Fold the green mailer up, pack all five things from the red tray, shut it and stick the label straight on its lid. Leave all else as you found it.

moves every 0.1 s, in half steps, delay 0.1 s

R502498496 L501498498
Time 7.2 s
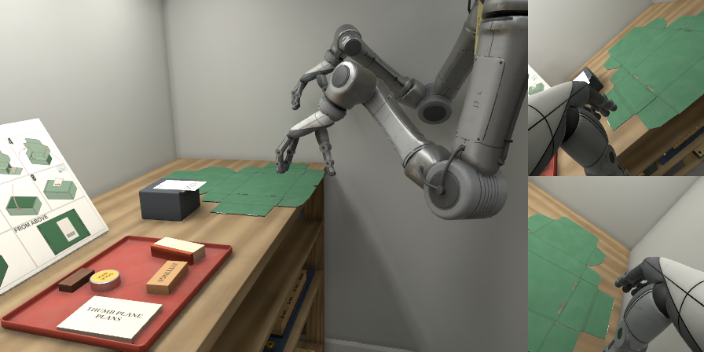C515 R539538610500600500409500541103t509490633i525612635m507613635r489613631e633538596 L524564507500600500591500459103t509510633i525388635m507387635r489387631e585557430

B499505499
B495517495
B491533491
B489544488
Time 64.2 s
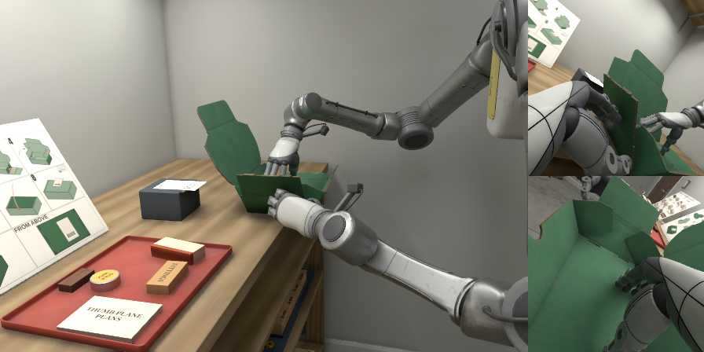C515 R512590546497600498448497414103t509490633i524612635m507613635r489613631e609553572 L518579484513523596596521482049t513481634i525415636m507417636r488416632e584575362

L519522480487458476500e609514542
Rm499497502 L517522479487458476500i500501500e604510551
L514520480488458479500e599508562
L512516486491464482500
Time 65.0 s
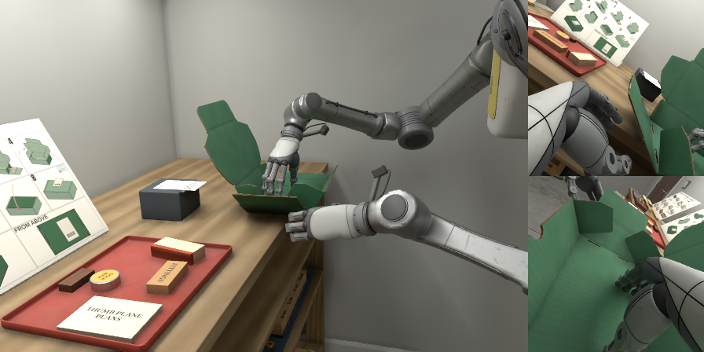C515 R513590547497600498448497414103t509491633i524612635m506613636r489613631e609553572 L522586477476538590596496527048t513481634i525417636m507417636r488416632e621579380

hold
R502500496m499496501 Lt500502501i500499500m500499500r500499500
R504478502500502496500 Lt499505500i500495500m500495500r500495500
R510464529496520494500 Lt499508500i500492500m500492500r500492500
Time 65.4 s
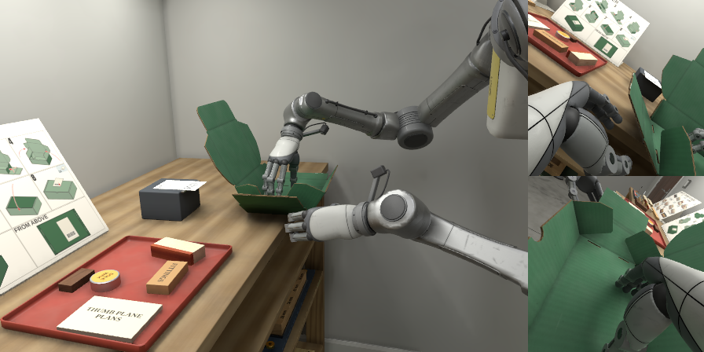C515 R513589546498600498448497414099t510496635i524612635m506611636r489613631e609553572 L521586477476538589596496527050t513482634i525416636m507416636r488416632e621579380

R521460562492544489500t499496499m501502499 Lt498510500i500490500m500490500r500490500
R530466584490560488500t499492498 Lt498511500i500490500m500489500r500489500
R533474592488566488500t499491498 Lt498511500i500490500m500489500r500489500
R528480596487568489500
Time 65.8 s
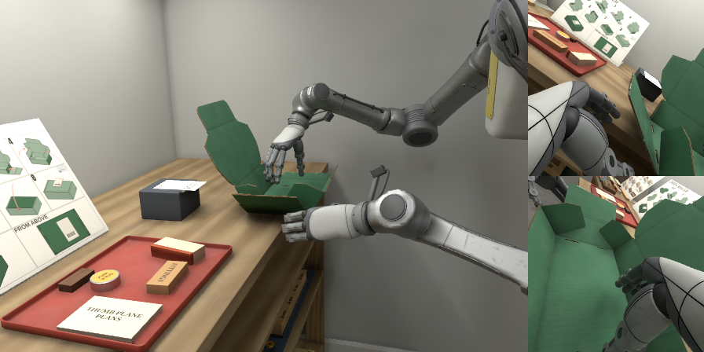C515 R517582560504600491422497437102t509494634i524612635m506612636r489613631e615552577 L521586477476538590596496527075t511495634i525404636m507403636r488403632e621579380

R519482596486568493500e542510505
R503488597487568498500m500501500
R490494598487570505500
R481496598487568509500
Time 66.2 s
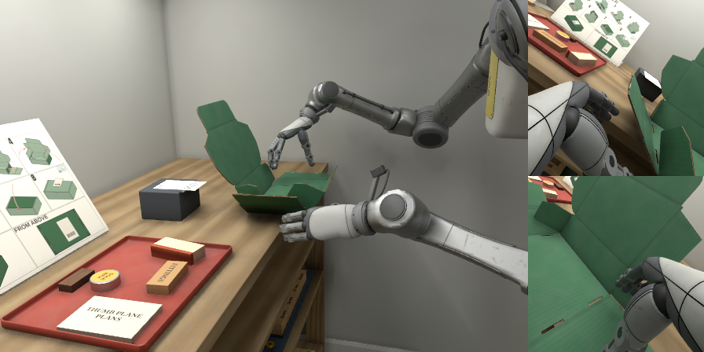C515 R520578581500598479401496483103t509490633i524612635m507612636r489613631e625554579 L521586477476538590596496527085t510500634i525399636m507398636r488397632e621579380

R476502589487564509500
R473518556492552507500
R471532519496536505500
R472542489498518504500
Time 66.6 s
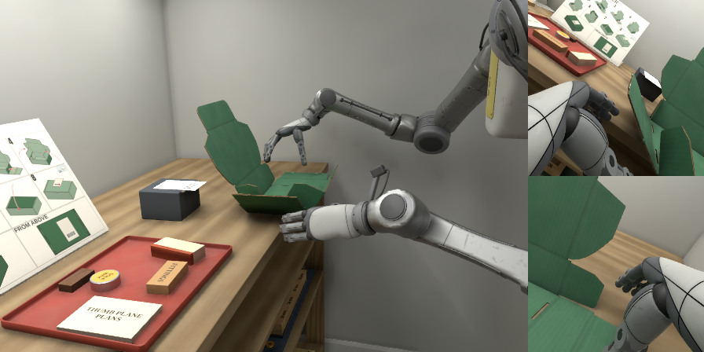C515 R514581597484595472404492526103t509490633i524612635m507613636r489613631e625557575 L521586477476538589596496527085t510500634i525399636m507398636r488397632e621579380

R479546474
R488542474
R495536482502498501500
R499530484499488502500
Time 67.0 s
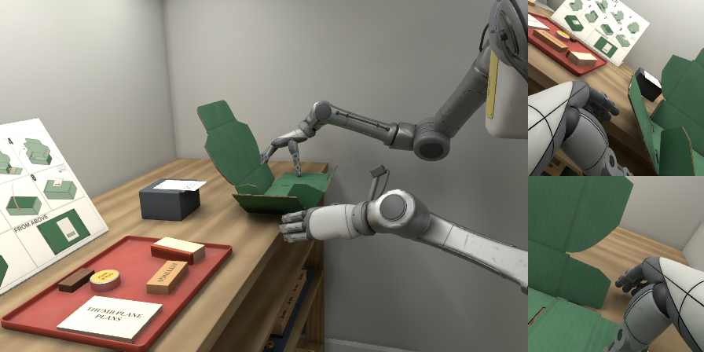C515 R510588594482595473405491530103t508488632i524612635m507613636r489613631e622561570 L521586477476538590596496527085t510500634i525399636m507398636r488397632e621579380

R499530479496478505500
R500530478491470509500t500503501
R503530475489462513500
R506530474488458514500t501506502
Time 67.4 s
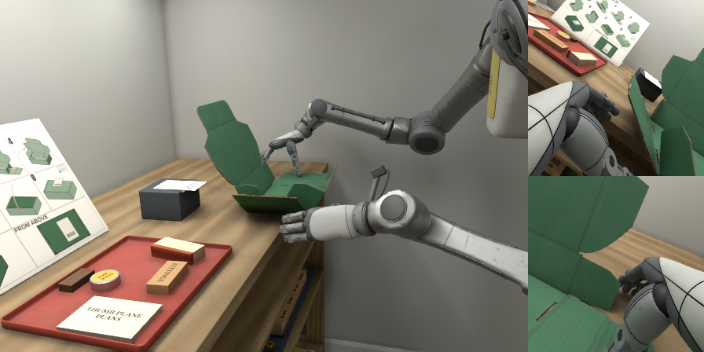C515 R509589591488593466401493513103t508485631i524612635m507613636r489613631e620557573 L521586477476538590596496527085t510500634i525399636m507398636r488397632e621579380

R507528477488456514500t501508503
R509528478488456514500t501509503
R509526478488456514500t501510503i501500500
R510526480488456514500t501511504
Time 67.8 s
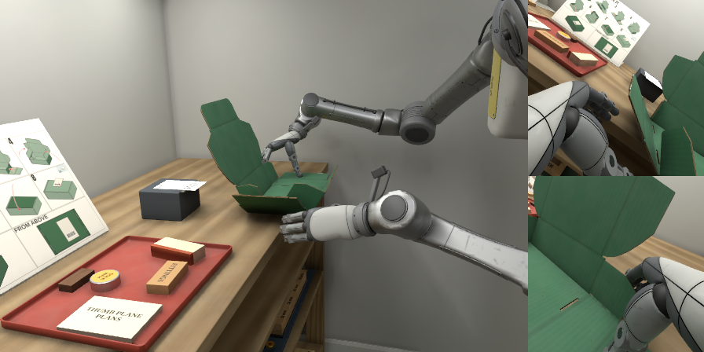C515 R510588586498591458402491484103t508485631i524613635m507613636r489613631e614551577 L521586476476537590596496527085t510500634i525399636m507398636r488397632e621579380

R510528485490460515500t502512504
R510528489490466515500t502514504
R509528491490472515500t502515505
Rt502516505
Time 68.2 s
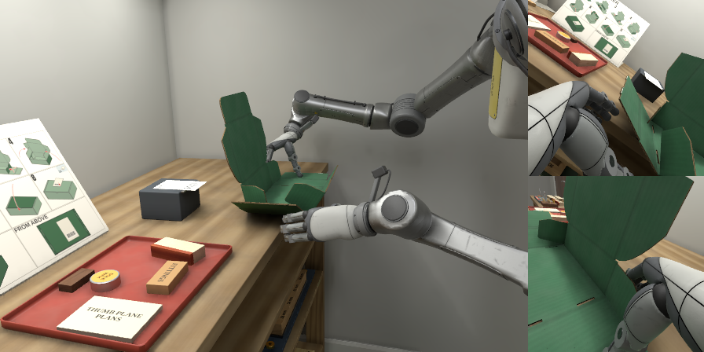C515 R511588582508589455408489462103t508484631i525613635m507613636r489613631e607545579 L522586476476537590596496527085t510500634i525399636m507398636r488397632e621579380

R504530500491488513500t502517505
Rt502518505
Rt502518505
Rt503519505i500499500
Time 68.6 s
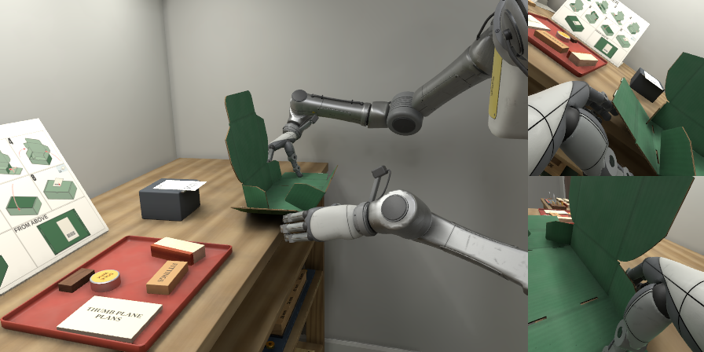C515 R512588582509589455410489459103t508486631i525613635m507613636r489613631e605544579 L522586477476537590596496527085t510500634i525399636m507398636r488397632e621579380

Ri500498501
Rt503520505i500497501 L497500505
Rt503521505i500496501 L497502510
Rt503522505
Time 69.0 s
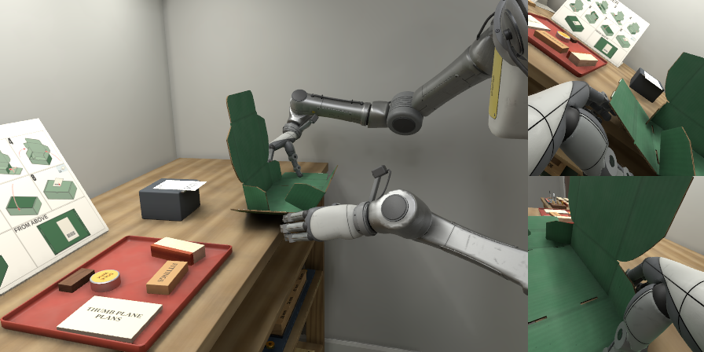C515 R512588582510589455410489459103t508486632i525611635m507613636r489613631e605543579 L522585477476537590596496527085t510500634i525399636m507398636r488397632e621579380

Ri500498501 L497502505
Rt503523505i500498501
Ri500497501
Rt503523505
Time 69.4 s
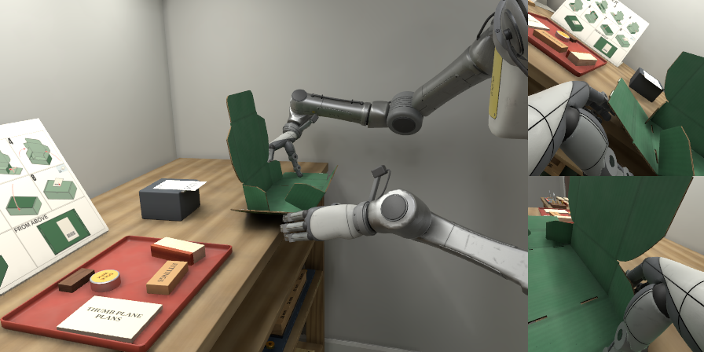C515 R512588582510589455410489459103t508487632i524609636m507613636r489613631e605543579 L522586477476537590596496527085t510500634i525399636m507398636r488397632e621579381

Rt503524505
Ri501500500 L496502505502498496500
Rt504525505 L492502507503494488500e482504496
Ri501501500 L492502512504490482500e469508496
Rt504525505 L494498517498488486500e479510512
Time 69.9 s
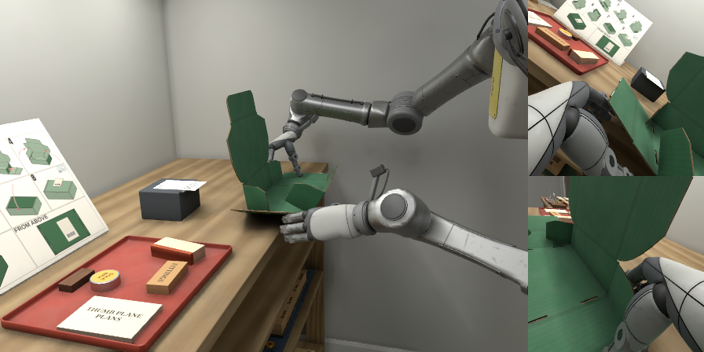C515 R512588582510589455410489459103t508487632i525608636m507613636r489613631e605543579 L521586478476537590595492529085t510500634i525399636m507398636r488397632e619579381

Ri500500499 L498490521491488496500e492508530
Rt504526505 L505482527484488510500e496506531
Ri500501499 L507480530479490521500e492508525
Rt504527505i500504498 L509480531477492524500e485508522
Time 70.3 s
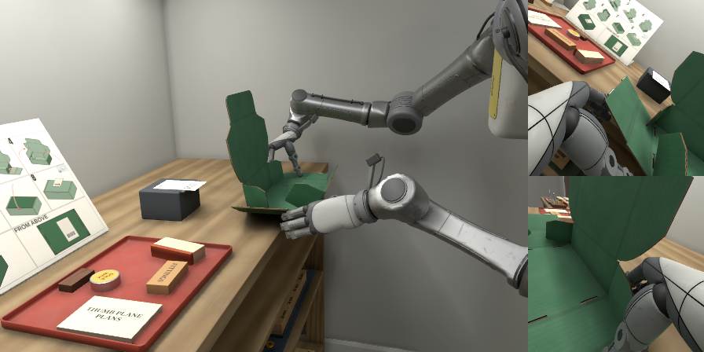C515 R512588582510589455409489459103t508487632i525606637m507613636r489613631e605543579 L521584481469542585592492538086t510500634i525398636m507398636r488397632e617581385

Ri501506498 L509480531475492523500e478508518
Ri501507498 L507478530475490523500e468508515
Rt504527505i501508497 L507480530477492524500e458510513
Rt504527505 L508482533477498524500e447510508
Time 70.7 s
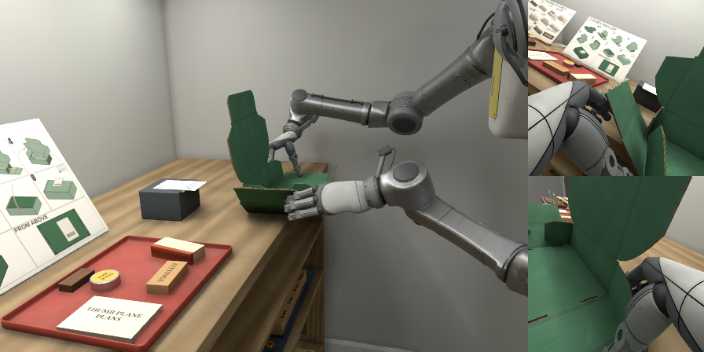C515 R512588583510589455409490459103t508488632i524609636m507613636r489613631e605543579 L523579486454549574588516544086t510500634i525398636m507398636r488397632e612583390

Ri501505498 L508484538473504523500e438508508
Rt504528505 L507486539472508522500e430506506
L508488542472510520500e426504506
L507488539475510519500e432502511
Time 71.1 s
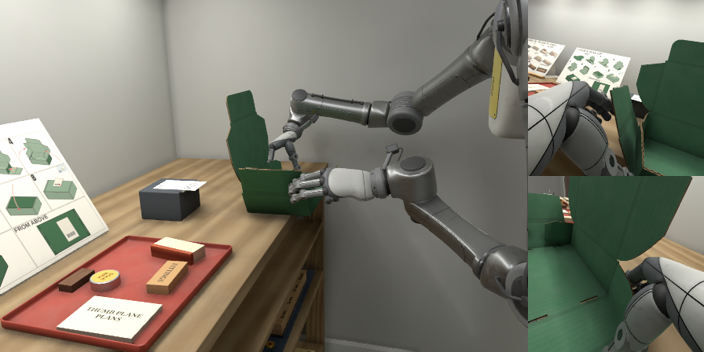C515 R512588583510589455409490459103t509488632i525612635m507613636r489613631e605543579 L525575493445553564584539538086t510500634i525398636m507398636r488397632e600584392

L503490535479512516500i500501500e450500511
R502530492489486517500t504528505 L488494525488512505500e462500504
R503530490489480517500 L473496518497514496500i500500499e466498497
R502530487488478516500 L466496515500514496500
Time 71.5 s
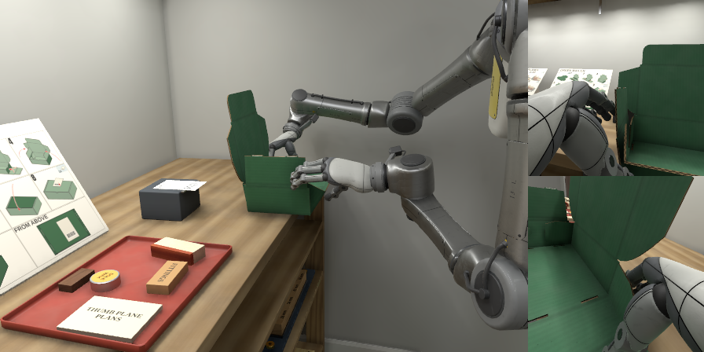C515 R512588582510589455410489457103t509489633i525612635m507613636r489613631e604543579 L526573499444556561581553526086t510500634i524398636m507398636r488397632e588585394

R502530487488478516500 L465498512500514496500i500501500r500501500
R502532487486478515500 L465498512501514494500t500494501i500503501m500501500r500504500e482498496
R503532488487480514500 L470498512503512495500t500490501i500505501m500502500r500505500
R503532490488484514500 L482500509501506498500t500493501i501503501
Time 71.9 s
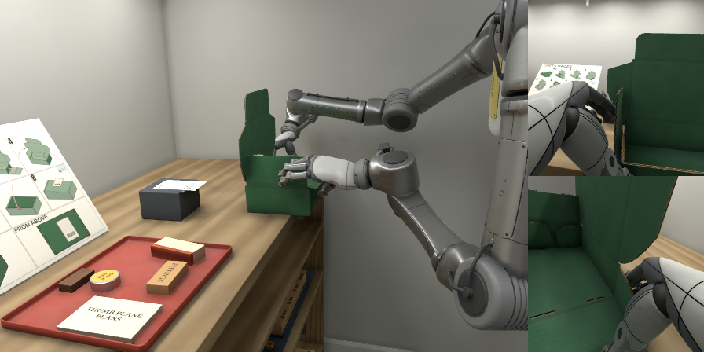C515 R513587581515588455415488449103t509489633i523613634m507613636r489613631e600540579 L520572502453558566585550517086t510501634i524399635m507398636r488399632e582584392

Lt500495500i501502500r500503500
Ri505501500 L496502503t500496500i501502500m500501500
Lt500497500i500501500
Rt504525504i506500500 L496502505500504500500t500499500r500502500
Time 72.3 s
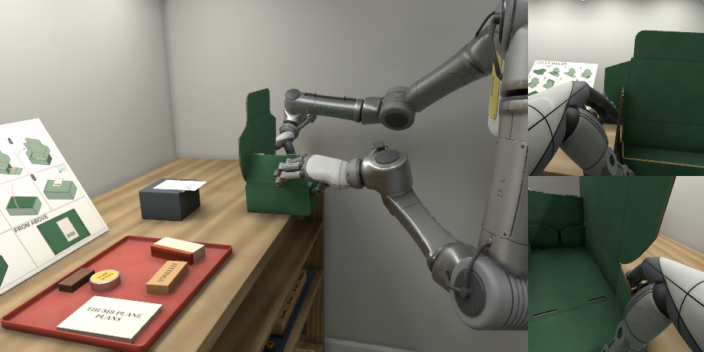C515 R513587581516588455416488447103t509491633i522614634m507613636r489613631e599539578 L518571502455558568586549515079t511497635i524402636m507400636r488403632e581584392

Ri505498501 L495502511499514502500
Rt504524504i505497501 L494504517498524504500t500500499i501500500
Ri505496502 L494504522499530506500t500501500i501499500
Ri504495502 L494504522497532505500
